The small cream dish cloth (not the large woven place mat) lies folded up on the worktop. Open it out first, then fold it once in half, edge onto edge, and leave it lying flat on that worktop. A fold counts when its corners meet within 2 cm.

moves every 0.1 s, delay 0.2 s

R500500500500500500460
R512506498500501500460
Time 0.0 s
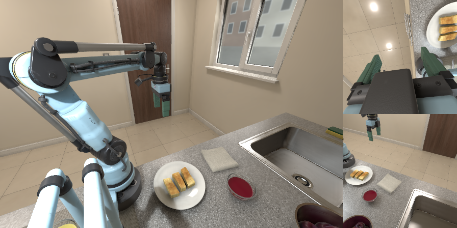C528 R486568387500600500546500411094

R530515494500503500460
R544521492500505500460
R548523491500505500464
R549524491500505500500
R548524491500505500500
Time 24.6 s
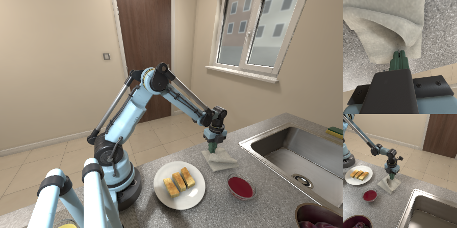C528 R549621379500600500405500470002

hold
R501485496500500500507
R504470490
R507465483500500499500
R509470477
R511480472
R512491471
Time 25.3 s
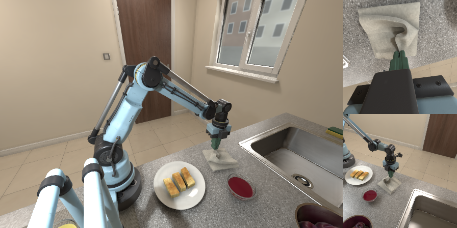C528 R551610375500600500405500470002

R512505472
R510516475
R506523483
R503524492
R501517498
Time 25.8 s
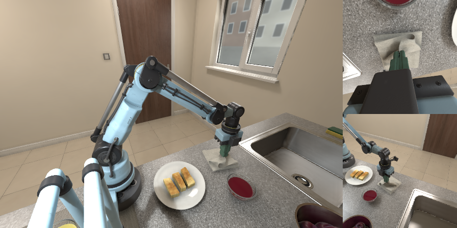C528 R557611361500600500405500470002

hold
hold
hold
hold
R500500500500500500524
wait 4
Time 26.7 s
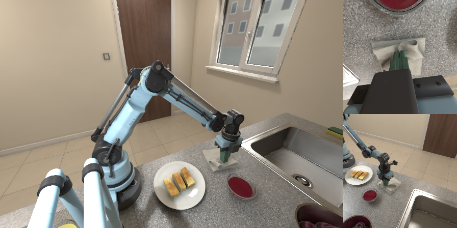C528 R557616360500600500405500470002

hold
hold
hold
R500497500
R500482502
R499468506500500501540
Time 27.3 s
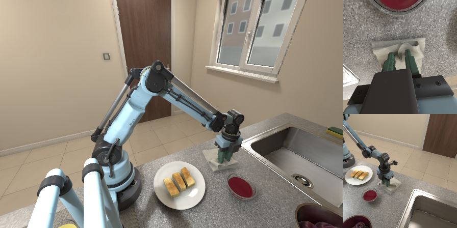C528 R557616360500600500405500470026

R495472520500500501540
R492486534500501500540
R490497545500501500540
R489501545500501500540
R493502530500500500540
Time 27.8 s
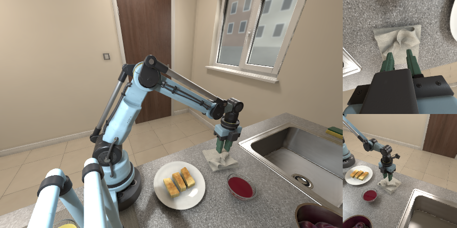C528 R556606368500600500404500471038

R497501512501500500528
hold
hold
hold
hold
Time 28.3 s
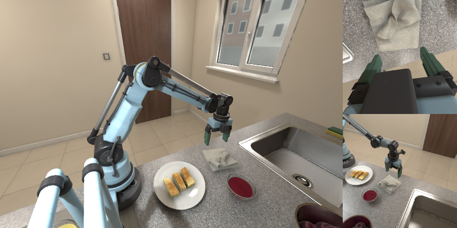C528 R552606380499600500404500471094

hold
R502520502499503499500
R503538504499505499500
R503541504
R501531501
R500517500
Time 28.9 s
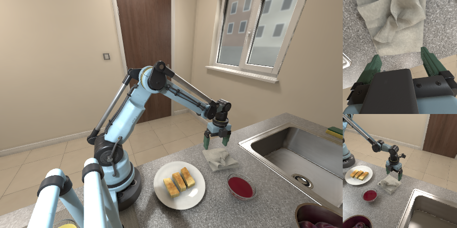C528 R553616381500600500403500475094

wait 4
R500501500
hold
hold
R499501500500499500500
R492501497500492500500
R486501494501483500500
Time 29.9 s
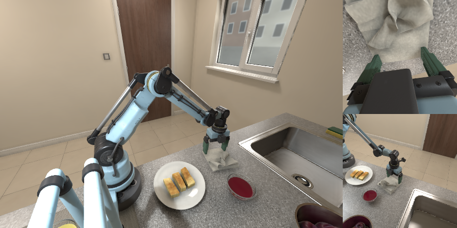C528 R553622381500600500403500475094

R488501495501472500500
R495501498500462500500
R499501500500457500500
R500501500500455500500
R500501500500455500500
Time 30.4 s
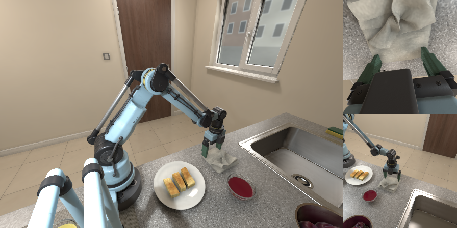C528 R549622379500600500422500437094

R500501500500455500500
R500502500500455500500
R500501500500455500500
R500501500500455500500
R500502500500455500500
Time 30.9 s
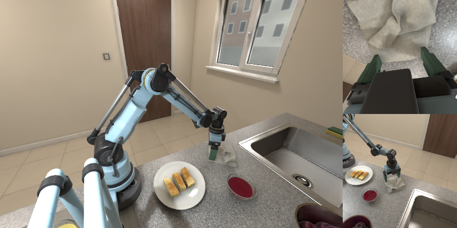C528 R549622379500600500488500401094

R500501500500455499500
R500501500500455499500
R500502500500456500500
R500501500500456500500
R500501500500455500500
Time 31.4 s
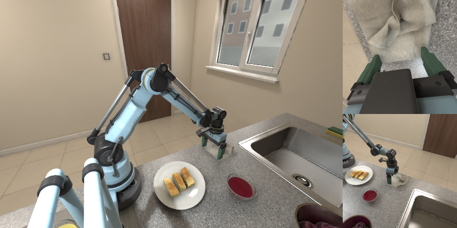C528 R549622379500600500561500421094

R500502500500455500500
R500501500500456500500
R500501500500456500500
R500502500500456500500
R500501502500457500500
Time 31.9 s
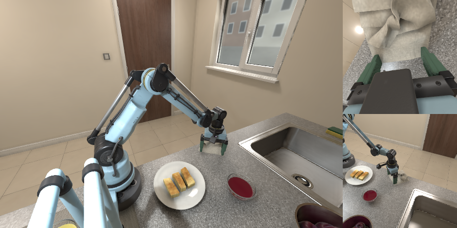C528 R549622379500600500599500486094

R503501513500470500500
R505501526500483500500
R506501533500491500500
R506501534500493500500
R507501534500494500500
